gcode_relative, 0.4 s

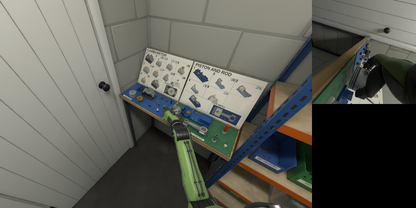R 632 -205 56, 73 -59 -34, 63 78 1, 63, tips 16 9 125, 24 86 126, 7 87 125, -10 43 56. Base. Camera 132 -12 638, 71 -11 -69, -15 -99 0

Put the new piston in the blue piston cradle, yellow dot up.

G91 G1 X0.8 Y-12.6 Z20.4 A14.4 B1.5 C-5.4 S47.9
